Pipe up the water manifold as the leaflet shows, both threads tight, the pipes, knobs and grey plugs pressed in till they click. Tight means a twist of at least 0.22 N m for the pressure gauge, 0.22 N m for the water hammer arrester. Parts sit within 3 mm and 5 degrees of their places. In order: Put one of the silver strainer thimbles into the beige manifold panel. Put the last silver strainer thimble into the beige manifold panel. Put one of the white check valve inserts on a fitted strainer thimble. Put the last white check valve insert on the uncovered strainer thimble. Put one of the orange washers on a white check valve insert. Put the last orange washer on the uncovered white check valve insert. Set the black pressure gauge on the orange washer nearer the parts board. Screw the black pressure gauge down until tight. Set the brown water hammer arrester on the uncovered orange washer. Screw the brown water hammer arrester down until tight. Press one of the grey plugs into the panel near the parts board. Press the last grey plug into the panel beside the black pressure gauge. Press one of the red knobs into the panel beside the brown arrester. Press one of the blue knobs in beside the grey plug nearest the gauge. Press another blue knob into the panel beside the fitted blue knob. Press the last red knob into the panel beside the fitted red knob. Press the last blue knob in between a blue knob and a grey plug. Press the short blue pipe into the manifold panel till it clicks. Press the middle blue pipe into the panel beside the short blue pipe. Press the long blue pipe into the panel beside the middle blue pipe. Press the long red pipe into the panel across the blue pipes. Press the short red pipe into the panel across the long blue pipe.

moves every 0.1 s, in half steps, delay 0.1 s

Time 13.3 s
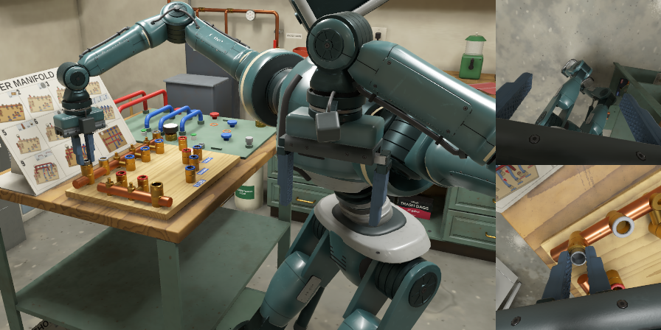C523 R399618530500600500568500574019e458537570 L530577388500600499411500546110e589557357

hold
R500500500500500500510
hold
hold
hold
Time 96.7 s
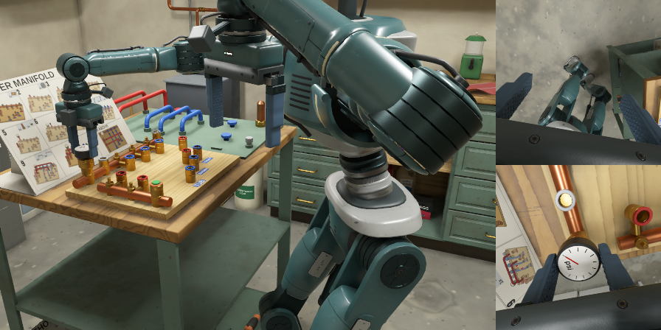C523 R400612531499600501585501447049e464558569 L502559411499600499432500573110e547538362

hold
hold
R501500499500500500508
hold
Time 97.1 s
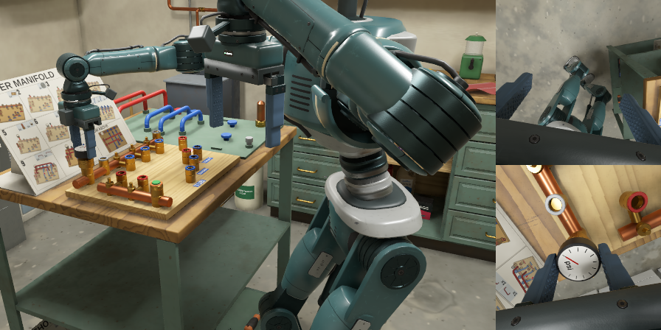C523 R400612531499600501577501436049e464558569 L502559411499600499432500573110e547538362

hold
hold
R499502501500496500500
R499500501500462500500
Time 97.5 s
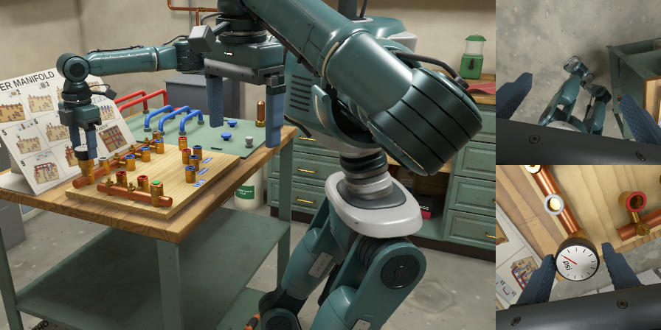C523 R400612531499600501577501436057e464558569 L502559411499600499432500573110e547538362

R500500500500420500500
R500500500500398500500
R500500500500392500500
R499500501500392500500e501494501
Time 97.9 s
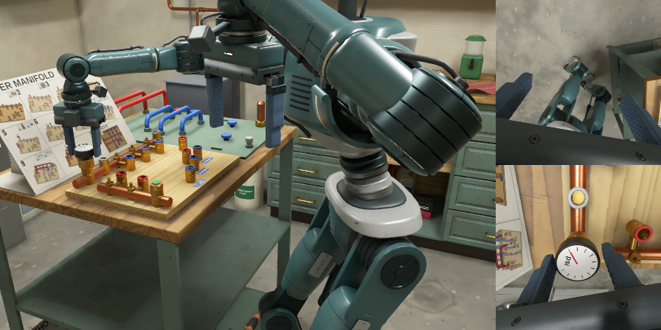C523 R400612531499600501600501491057e464558569 L502559411499600499432500573110e547538362

R500500500500392500500
R500500500500392500500
R500500500500392500500
R500500500500392500500e499494501
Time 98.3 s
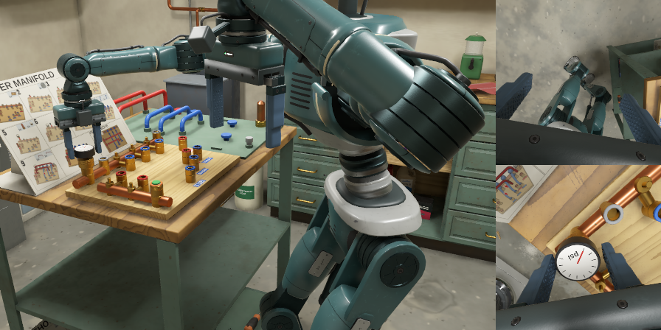C523 R400612531499600501575500566057e464558569 L502559411499600499432500574110e547538362

R500500500500390500500
R500498500500390500500
R500498500500392500500
R500502500500392500500e500492500
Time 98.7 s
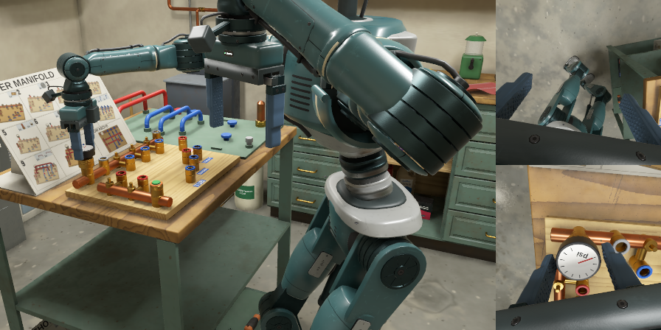C523 R400612531499600500502500600057e464557570 L502558411499600500432500573110e547538362

R500502500500392500500
R500500500500390500500
R500500500500390500500
R500500500501388501500
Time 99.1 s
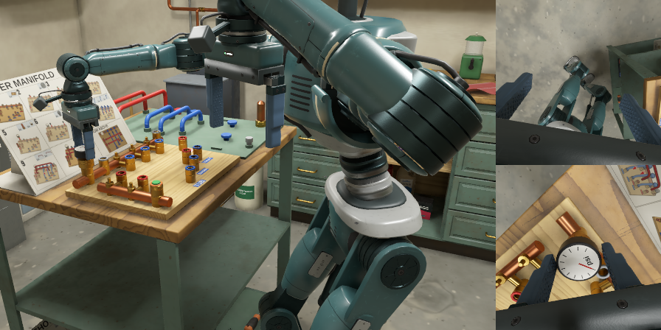C523 R400612531500600500429500570057e464557569 L502559411499600499432500573110e547538362

R500500500501388501500
R500500500500392500500e501492501
R500500500500390500500
R499498501500392500500
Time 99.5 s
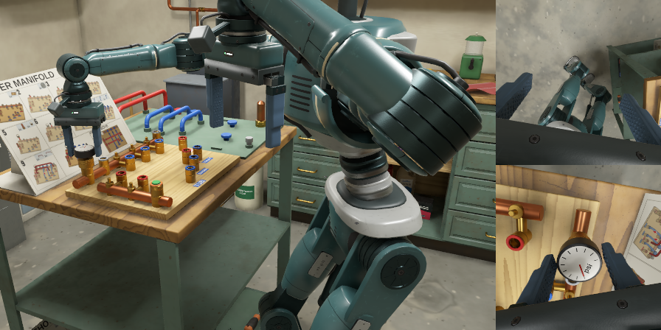C523 R400612531500600500400500494057e464556569 L502559411499600499432500573110e547538362

R500500500500392500500
R500500500500392500500
R500500500500390500500e501492501
R500500500500392500500
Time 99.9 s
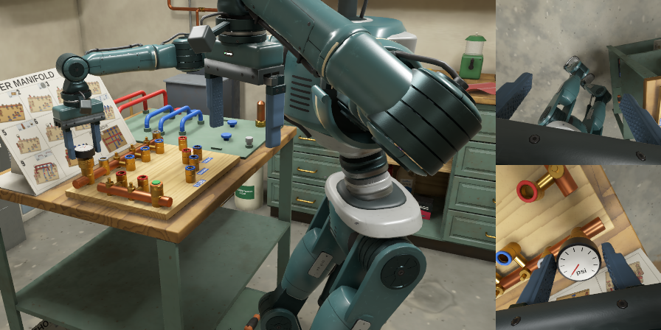C523 R400612531500600501436501423057e464557569 L502559411499600499432500573110e547538362

R500500500500392500500
R500500500500390500500
R500500500500394500500
R500500500500430500500
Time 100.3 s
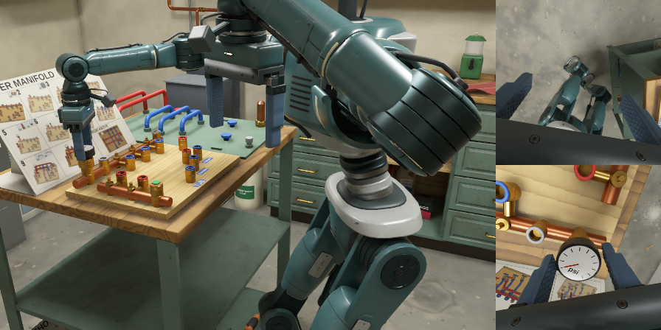C523 R400612531500600501513501401057e464556569 L502559411499600499432500573110e547538362

R500500500499472501500
hold
R500502500500500500489
hold
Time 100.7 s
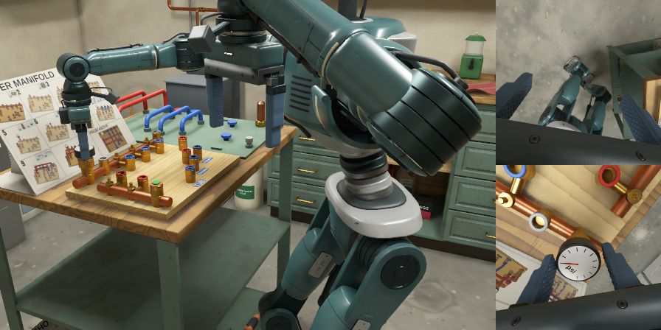C523 R400612531499600501534501406057e464556569 L502559411499600499432500573110e547538362

R500500500
hold
R500500500500504500500
R500500500500538500500e500492500
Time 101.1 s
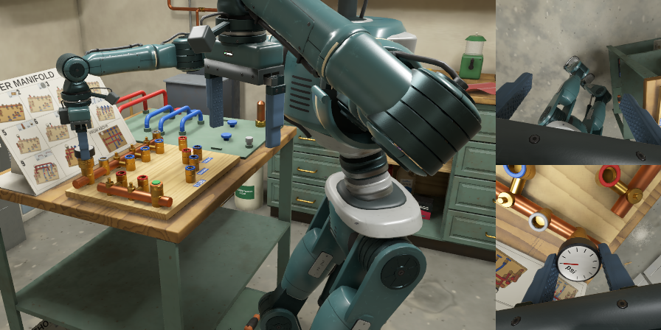C523 R400612531499600501534501406049e464556569 L502559411499600499432500573110e547538362

R500500500500580500500
R500500500500602500500
R500500500500608500500
R500500500500610500500
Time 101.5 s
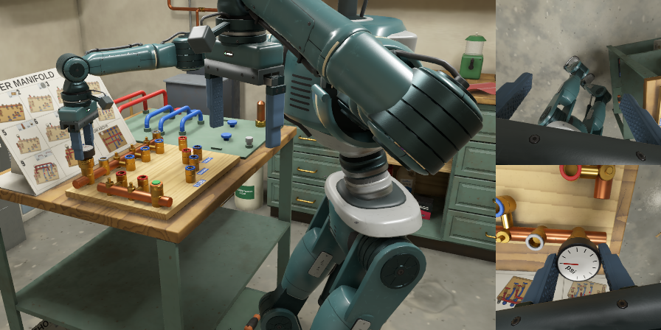C523 R400612531499600501475501403049e464556569 L502559411499600499432500573110e547538362

R500500500500608500500e499496499
R501500501500608500500
R501500501500608500500
R501500501499608499500
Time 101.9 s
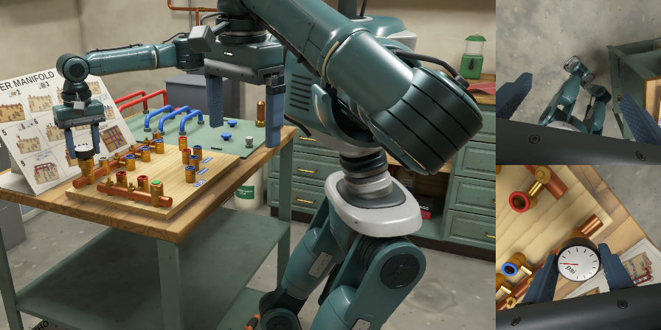C523 R400612531499600501412500452049e464556569 L502559411499600499432500573110e547538362

R501500501500608500500e499500499
R501500501500610500500
R501500501500610500500
R501500501499608499500e499498501
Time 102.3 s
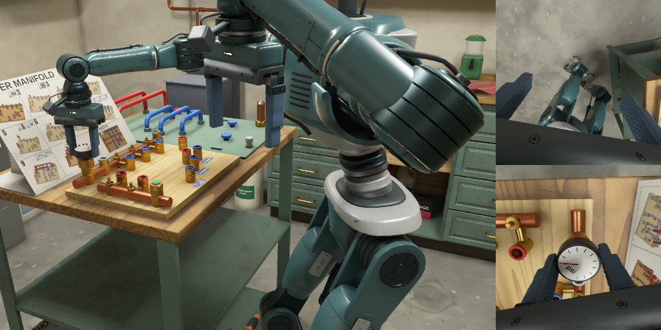C523 R399612531499600501405499531049e464556569 L502559411499600499432500573110e547537362

R503500500499608499500
R503500500500610500500
R503500500501608499500
R503500500499608499500
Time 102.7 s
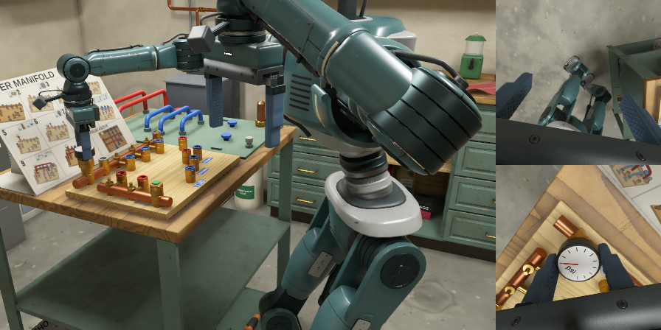C523 R399613531499600501458499591049e464557570 L502559411499600500432500573110e547538362

R503500500499610499500e500498503
R503500500499608499500
R503500500499608499500
R503500500499610499500
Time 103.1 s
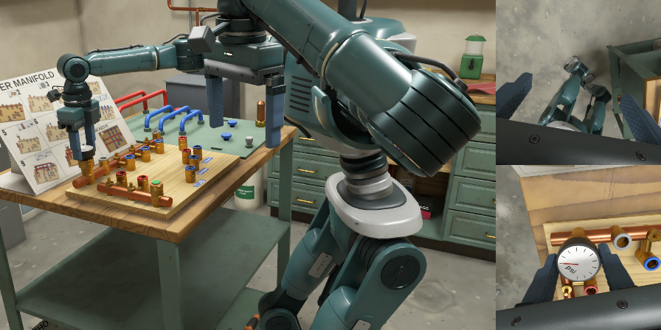C523 R399613531499600501537500593049e464557570 L502559411499600499432500573110e547539362

R503500500499610499500
R501500499499608499500e498500496
R501500499500608500500
R501500501500608500500
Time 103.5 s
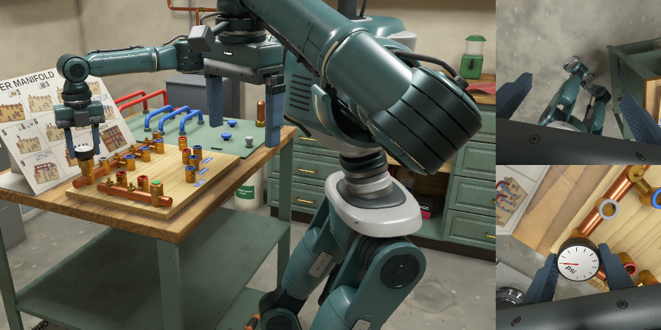C523 R399613531499600501594501535049e464558569 L502558411499600499432500574110e547538362

R501500501499608499500e499498501
R501500501500608500500
R501500501500608500500
R500498500500572500500
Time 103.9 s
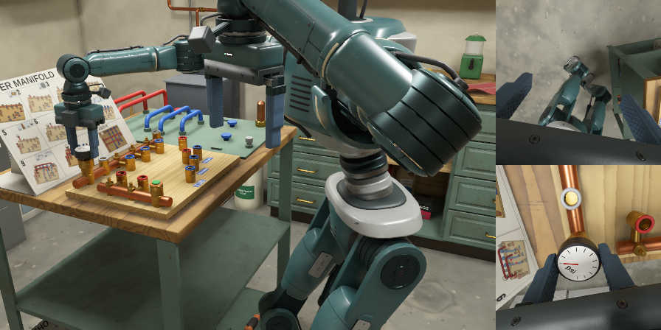C523 R399613531499600501590501456049e464558569 L502559411499600500432500573110e547538362

R500498500500528500500
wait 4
R501498501
hold
R501496501
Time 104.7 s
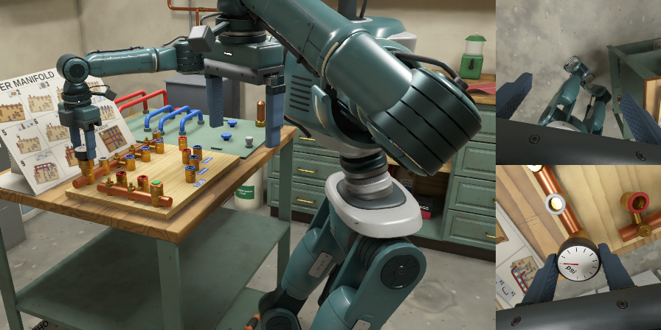C523 R400613531499600501578501437049e464558569 L502559411499600499432500573110e547538362

hold
hold
R501496501500500500508
hold
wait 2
